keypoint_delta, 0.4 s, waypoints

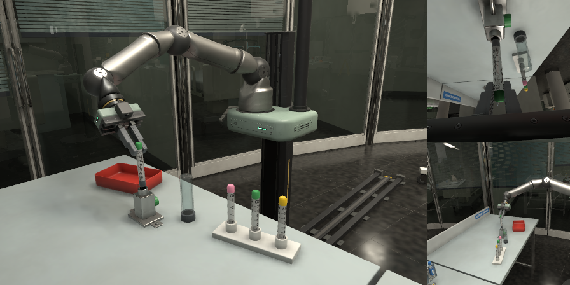R -191 237 734, 52 67 -52, 71 0 71, 15. Camera 425, -1 29 96, 100 3 0

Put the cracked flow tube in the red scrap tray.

R501475517484533532475533527
